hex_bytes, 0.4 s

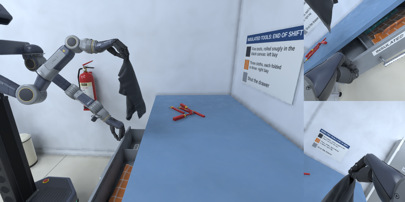R -127 25 802, 70 71 6, 71 -70 -8, 0, tips 14 43 125, 27 48 125, 4 53 127, -13 47 122, -27 49 109. L -224 511 881, 8 99 -6, -99 9 10, 0, tips 15 -41 124, 21 -51 126, 4 -48 125, -12 -51 122, -27 -53 109. Base. Camera 1282, -1 30 95, 100 4 0

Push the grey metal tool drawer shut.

800800800800800800FFF8008008008008008008008008008008008008008008007FA71C81882F7FD7FFFFF800800800800800800800800800800800800800800800800800800
